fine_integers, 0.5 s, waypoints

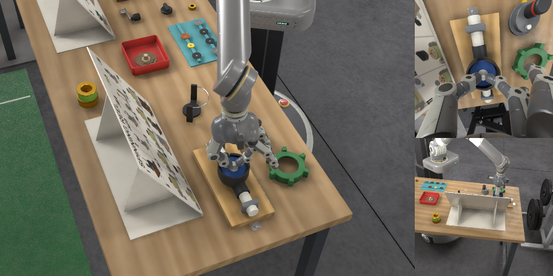R 691 4 96, -1 6 -100, -33 94 6, 7, tips 0 -17 175, 30 95 176, 0 13 178, -30 98 175. Camera 1629 29 1272, -65 -7 -76, -14 99 3
69107,357,9589,-5247,30925,888,661,0,-1693,17517,3034,9489,17602,0,1299,17771,-3035,9788,17513

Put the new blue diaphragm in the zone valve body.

69244,420,9537,-5291,31029,790,1001,0,-1912,17527,3034,9453,17618,0,1537,17787,-3034,9607,17615
